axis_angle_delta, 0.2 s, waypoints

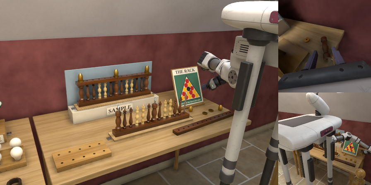R 803 -331 53, 66 51 -55, 62 -79 1, 46. Base. Camera -353 861 635, 80 -47 -36, -50 -87 3

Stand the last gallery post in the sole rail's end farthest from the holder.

position: 0.1 -0.1 -2.1; rotation: 0.17 -0.04 0.99 0.2
